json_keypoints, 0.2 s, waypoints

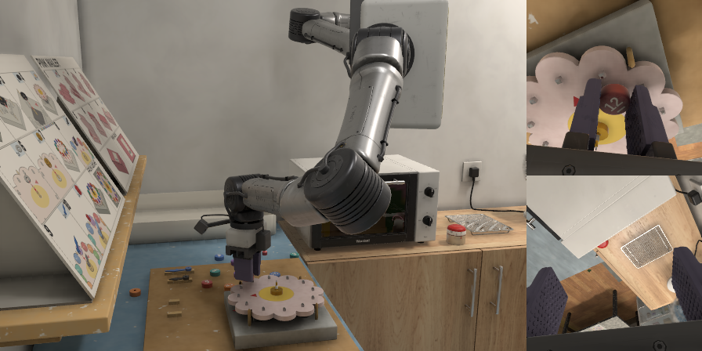R 48 -622 488, 0 0 -100, 0 -100 0, 94. L 291 328 106, 0 0 -100, -15 -99 0, 25. Base. Camera -22 1325 542, 26 -94 -21, -96 -27 -1
{"right": {"points": [47.8, -622.5, 608.0, 47.8, -565.4, 488.0, 47.8, -679.4, 487.9]}, "left": {"points": [291.6, 327.7, 226.4, 288.1, 305.3, 106.5, 294.8, 349.8, 106.4]}, "base": [0.0, 0.0, 0.000]}

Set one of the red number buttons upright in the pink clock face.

{"right": {"points": [47.9, -622.4, 608.0, 47.9, -565.4, 488.0, 47.9, -679.4, 488.0]}, "left": {"points": [294.7, 364.0, 226.3, 286.5, 347.7, 106.4, 302.6, 380.0, 106.3]}}
